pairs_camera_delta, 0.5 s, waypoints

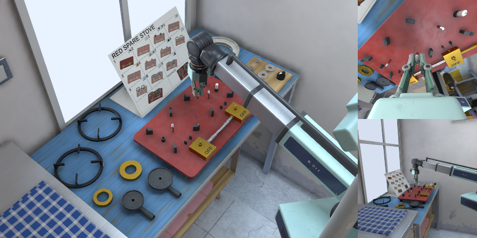R 74 -106 1529, 0 66 75, 95 -24 20, 11. Base. Camera 1241, 0 -66 -75

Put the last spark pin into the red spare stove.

position x=-129 y=+125 z=-79 rotation rx=-0.2 ry=-0.2 rz=+0.1 grip=-11 | base forward=+0 left=+0 turn_left=+0.0
